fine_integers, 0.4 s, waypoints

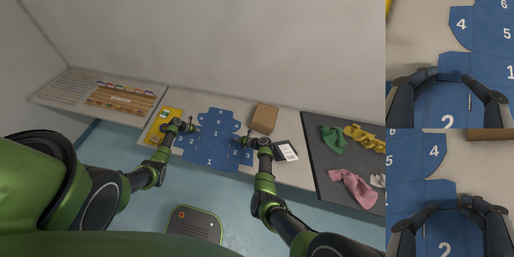R 672 -181 825, 50 11 -86, -1 -99 -13, 41, tips 0 -30 146, 12 30 146, -12 26 146. L 680 165 827, 51 -11 -85, -1 -99 12, 45, tips 0 30 146, 12 -29 147, -12 -35 148. Base. Head 15 55. Camera 102 20 1698, 55 15 -82, 26 -97 0
67179,-18146,82550,-29131,660,-7803,4082,0,-3025,14567,1152,2973,14632,-1151,2560,14650,67996,16496,82750,29131,344,7970,4528,0,3037,14553,1152,-2942,14655,-1151,-3459,14757,0,0,0,2610,9590

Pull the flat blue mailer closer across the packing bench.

61922,-20806,82078,-29218,623,-7285,4616,0,-3049,14590,1151,2984,14626,-1152,3624,14843,62280,13632,81991,29181,357,7233,4298,0,3015,14568,1152,-2897,14694,-1152,-2893,14732,0,0,0,2637,9602
